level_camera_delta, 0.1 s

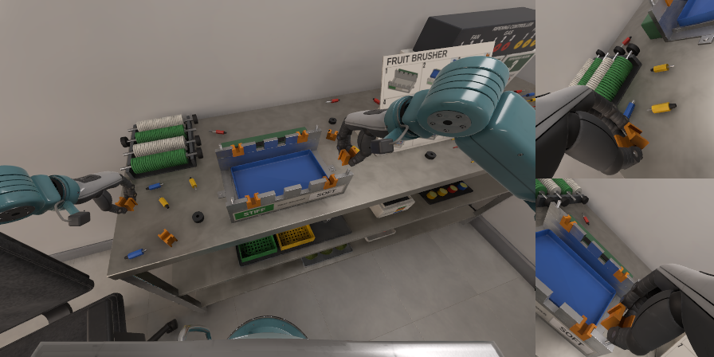R 180 326 322, 0 100 1, -32 -1 95, 16, tips 14 31 124, 20 62 125, 4 62 125. L -360 449 272, 0 100 0, -15 0 -99, 16, tips 16 -33 124, 21 -64 125, 4 -64 125. Base. Head 0 52. Camera 1359, 0 78 62, 100 0 0

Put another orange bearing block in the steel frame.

R500500500500500500485t501517494i500489497m500494498 L539464524500494500485t502484495i500512496m500507497
